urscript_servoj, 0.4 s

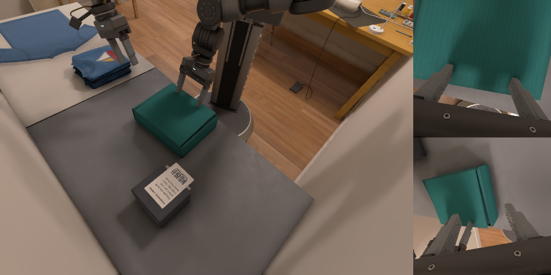R joints 114 42 -119 100 -49 20 -7, 576 -232 201, 14 40 -91, -30 -86 -42, 69. L joints 101 -3 -114 97 -61 -13 -10, 532 -36 95, 35 -12 -93, -33 -94 0, 88. Torso joints 697. Base. Camera 1035 168 625, -56 -13 -82, -36 93 10
servoj([1.9838, 0.7306, -2.0720, 1.7505, -0.8556, 0.3430, -0.1226]) # right
rq_move(96) # right
servoj([1.7614, -0.0572, -1.9904, 1.6917, -1.0579, -0.2310, -0.1716]) # left
rq_move(52) # left
set_torso([0.697])
set_base([0.000, 0.000, 0.0000])

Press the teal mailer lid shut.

servoj([1.9826, 0.7293, -2.0717, 1.7470, -0.8555, 0.3448, -0.1234]) # right
rq_move(114) # right
servoj([1.7536, -0.0580, -1.9951, 1.6885, -1.0540, -0.2372, -0.1748]) # left
set_base([0.000, 0.000, 0.0003])
